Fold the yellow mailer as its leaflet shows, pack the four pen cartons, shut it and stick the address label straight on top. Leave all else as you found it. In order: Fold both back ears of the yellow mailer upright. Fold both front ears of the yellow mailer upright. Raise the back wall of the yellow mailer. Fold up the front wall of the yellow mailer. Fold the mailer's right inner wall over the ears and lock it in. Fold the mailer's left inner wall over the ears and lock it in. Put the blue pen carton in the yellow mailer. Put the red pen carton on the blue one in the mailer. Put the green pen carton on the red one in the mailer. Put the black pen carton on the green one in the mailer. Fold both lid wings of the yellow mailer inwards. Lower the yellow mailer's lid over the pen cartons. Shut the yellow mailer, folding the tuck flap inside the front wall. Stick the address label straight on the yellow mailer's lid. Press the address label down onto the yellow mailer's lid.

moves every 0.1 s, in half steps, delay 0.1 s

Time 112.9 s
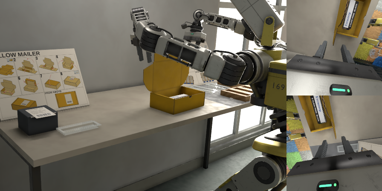C515 R565563684481597482431500573046e640526665 L506563628518597518568501427047e510530550

hold
R500498502
L498498502
hold
hold
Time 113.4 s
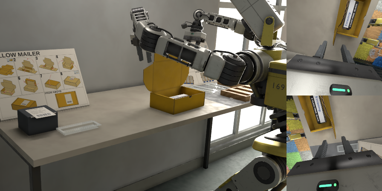C515 R565563684481597482432500573046e640526665 L505563628519597518568501427047e510530551

hold
R489528494500500500493 L504528501500498498493
R480556489500500500487 L509556503500498498487
R482564489 L507566507
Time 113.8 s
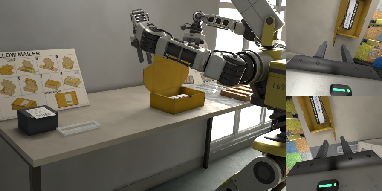C515 R563569683481597482432500573033e639528666 L506569629519597518569500427034e509533550

R488554490 L508554509
R495532495 L507530505
L502510502
hold
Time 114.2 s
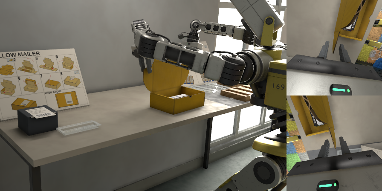C515 R561577681481597483432500573033e639531667 L507577630519596518569500427034e508536550

R500500498500498500467 L500500500498500500467
hold
R500500500
hold
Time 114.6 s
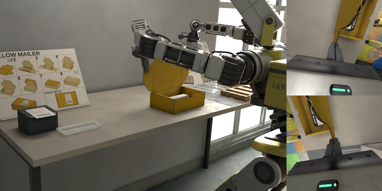C515 R561577681481597482431500572002e639531667 L507577630519597517569499427002e508536550

R500500500500504500500 L502498498502496500500
R503500495500516500500 L505498495500482500500
R509500491500530500500 L509498492500470500500
R508498489500538500500e531480501 L511498492500464500500
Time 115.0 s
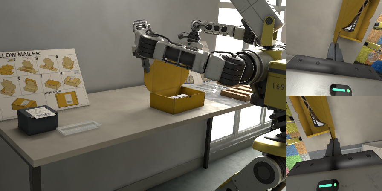C515 R562577680479597485440500580002e642530667 L508577629516597520577500436002e507536547

R508498489500538500500e526480500 L511500492500462500500
R506500487500538500500 L513500492500460500500e498486476
R506500487500540500500 L513498494500460498500
R504498487500540500500 L514498496500462498500
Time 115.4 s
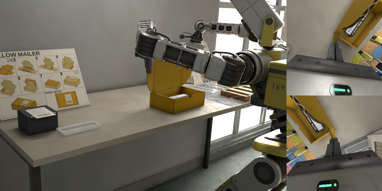C515 R564577677475597492466500594002e648527667 L511577627510597524592500462002e507534543

R504500487500538500500 L514500496500462500500
R502500486500538500500 L514500496500462500500
R502500486500538500500 L514498498500462498500
R500500486500538500500 L514498500500462498500
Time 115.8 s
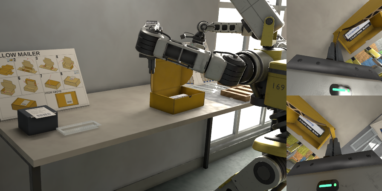C515 R564577674474597499495500600002e650524667 L514577626503597526599500489002e507532541

R500500486500538500500 L514498500500460500500
R498500486500538500500 L516498501500460500500
R498500486500538500500 L514500502500462498500
R496500486500538500500 L515500504500462498500
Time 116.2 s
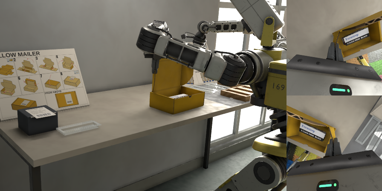C515 R564577671475596506524500597002e650520665 L517577627495597526598500519002e508529542

R496500486500538500500 L515500504500462500500
R496500486500538500500e485476484 L515498504500462500500
R494500487500538500500 L513500506500462498500
R492500487500540500500 L513500506500462498500e511482518
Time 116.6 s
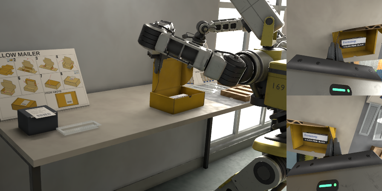C515 R563577669477597513551500586002e647516662 L520577628488597523588500547002e510527545

R492500487500538502500 L513500506502464500500e513480518
R497504484507534507500 L516502501509466505500
R505508481514530514500 L521506495516470512500
R513512478520522521500 L524510488521478517500
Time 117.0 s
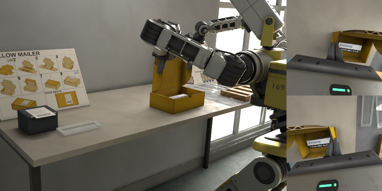C515 R562578665477594524572500570002e645511659 L523578628477594525573500568002e512523546

R517516477524514524500 L524516484526486520500
R519522477526508526500 L521520480528492524500
R519524479526502526500 L521524478526498526500
R521528480526500524500e503508508 L519526479526500524500
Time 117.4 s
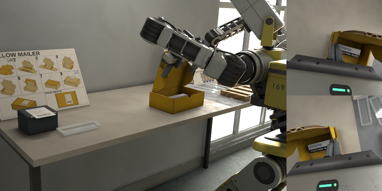C515 R566582660461581543576502565002e650506656 L528582624459581541569499572002e511522543

R518530483528502524500e491524518 L517528481526500524500
R516530485528502526500 L516530483528498526500
R514530486526502526500 L516530485526498524500
R509522491519502519500 L511522490519500517500
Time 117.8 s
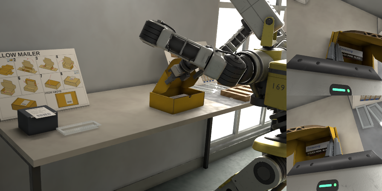C515 R570588656447561558575503566002e646512659 L532588620445562556569497572002e511526547

R503512495510500511500 L505512495512500510500
R500506498505500503500
L502502500
hold
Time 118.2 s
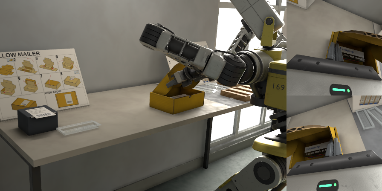C515 R571590655444556561575503566002e643514660 L533590619442556559569496572002e511528550

R500500500500500500500
hold
L500500500500500500520
hold
hold
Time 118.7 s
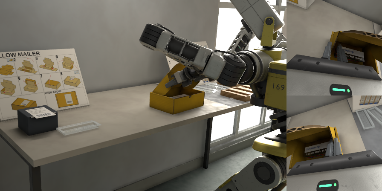C515 R571590655444556561575503566002e643514660 L533590619442556559569497572022e511528550

L500500500
L500496498
L502480489493502497500e501478480
L505462479487504492500e502462459
L508454474484504490500e500462449
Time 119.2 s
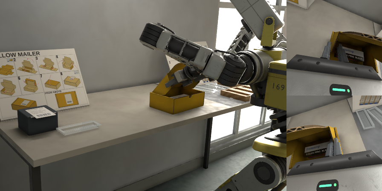C515 R571590655444556561575503566002e643514660 L533587618443559558570498571022e511524546

L502456473484506490500e498472439
L469462469484512486500e487496397
L432468466483518482500e482524361
L412476484483520480500
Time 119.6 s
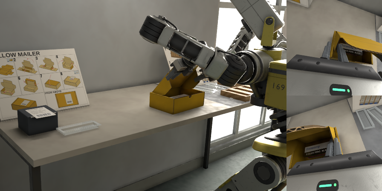C515 R571590655444556561575503566002e643514660 L529578611454571553575500566022e509523524

L413482512483522480500
L422492543483522480500
L435504565483520480500
L454512582483520480500
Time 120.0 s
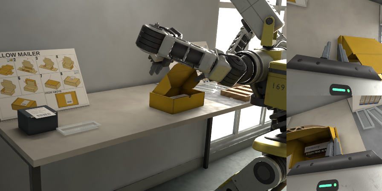C515 R571590655444556561575503566002e643514660 L511575616474583549584494554022e507527521

L478518589483522482540
L516526585483522482540e509498604
L553534577483522482540
L574538569483522482540
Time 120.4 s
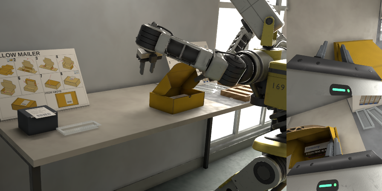C515 R571590655444556561575503566002e643514660 L510579634494592540590488541067e509528543

L579538564483520480539
L581536562483520480500
L583536562483520480500
L582534560485520480500
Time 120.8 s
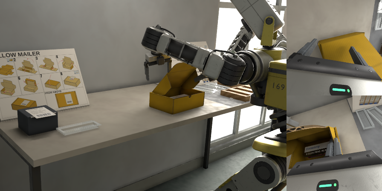C515 R571590655444556561575503566002e643514660 L527587649514595526593478529105e516534565

R500500500500500502520 L576534555485520482500
L546530533490512489500
R500498500500500500500 L516524510
R510480496495498493500
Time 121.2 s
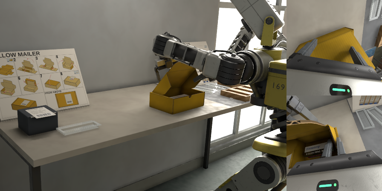C515 R571590655444556561575503566022e643514660 L540594658527595515593470520105e524540577

R520462497492496487500e552460486 L498510498
R525456494490494485500e562456480
R529456493487494484500e568466485
R554464506483496480500e598496505
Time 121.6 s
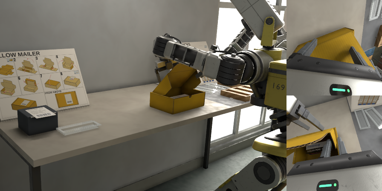C515 R575582654448564556573501568022e656506657 L540595658528595516593469521106e523540577

R575476510478498477500e613514508 L498508498
R565478477476500479500e576500492 L501522496
R539476437481500481500e519476479 L503538493
R499488419483500480500e460464476 L501546494
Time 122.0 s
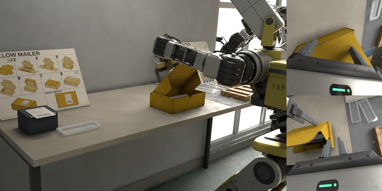C515 R588576651457579543572501569022e672505656 L541597658528595516593469520106e523542577

R469504418481500481518e417464473 L499546494
R451512419481502481500 L497542496
R447516419481500481500 L497536496
R449532425481500481500
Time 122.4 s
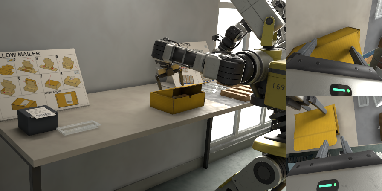C515 R582576633470590532572500569040e652499651 L542604657528595516593469520106e522545576

R453548433481500483500 L496514499
R459566446481500483500
R469574460483500484500
R485550480489500492500
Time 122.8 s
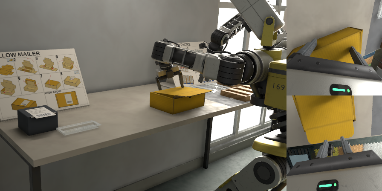C515 R572588619483597519572499569040e631506649 L542605657528595516593469520106e522545577

R495516495
hold
hold
R498538500500502500500 L497508496501502504500
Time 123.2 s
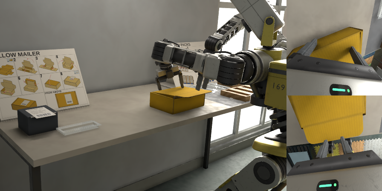C515 R571592617485598515572500569040e630507649 L542605657528595516593469520106e522545577

R496574499500504500500e462522492 L499508494501504504500
R496584499
R498576500500502500500 L497504496
R502572500 L498502498498500502500
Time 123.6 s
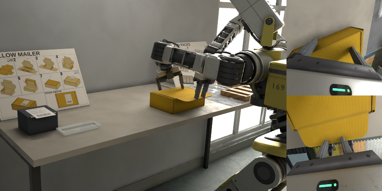C515 R570606617485598516574500567040e622513648 L542606656527595516594470518106e522545576

R504568497
R502544500 L498502498502500500500
R497514505 L498500498505500495500
R491488509 L498496498509500491500
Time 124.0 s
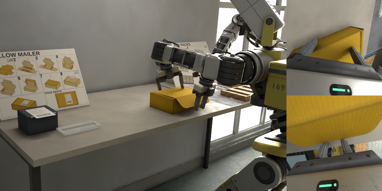C515 R570617617486598515574500567040e618518648 L542606656528595516594469517106e521546575

R488474512 L497494496512500486500
R484462517 L499490494517500479500
R481454519 L499488492520498474500e469516456
R479450522e521480503 L498488490522498472500
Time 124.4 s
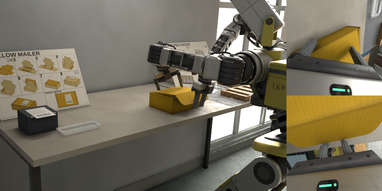C515 R569612619486598515574500567040e621516649 L540604656539588527589457512106e515549568

R477450524 L498488490522500472500
R476460526 L496490490518500475500
R476472528 L497494492511500482500
R473482531 L499496494508498487500
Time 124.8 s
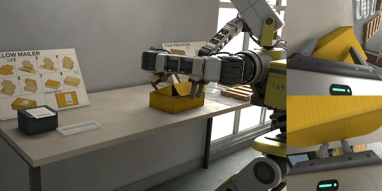C515 R564603623486598515574500567040e624513650 L539602654553575540580440504106e511554560

R471492533 L499498496505498491500
R474498530 L502502498500500498500
R480502526 L504504499495502505500
R486504516 L506508499490502512500
